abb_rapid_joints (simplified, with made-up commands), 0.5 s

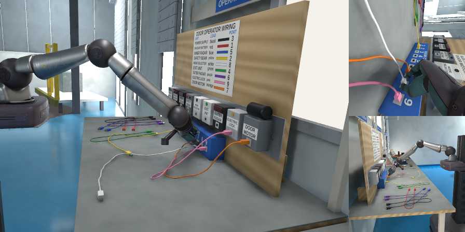R joints 24 75 3 52 -111 -56 1, 771 -124 48, 75 3 -66, -6 100 -3, 3, tips 17 34 124, 16 59 126, 6 45 62, -10 43 56, -22 41 51. Torso joints 720. Base. Camera 330 -1087 392, 31 93 -21, 95 -31 6
MoveAbsJ [24.3,74.6,2.8,52.0,-111.4,-55.8,1.5], v10, fine, tool0;
g_MoveTo 2.9;
Set_thumb [16.8,33.9,123.9];
Set_index [15.7,58.8,125.7];
Set_middle [6.4,44.7,62.3];
Set_ring [-9.9,43.2,55.8];
Set_little [-21.7,41.3,50.8];
Set_torso [720.5];
Set_base [0.0,0.0,0.0];

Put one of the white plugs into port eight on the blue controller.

MoveAbsJ [24.2,74.6,2.9,52.0,-111.4,-55.7,1.5], v10, fine, tool0;
g_MoveTo 17.3;
Set_thumb [15.7,24.8,123.9];
Set_index [14.7,69.0,124.8];
Set_middle [6.4,43.7,69.3];
Set_ring [-9.9,41.2,61.8];
Set_little [-21.7,39.3,55.8];
Set_base [0.1,0.1,0.0];
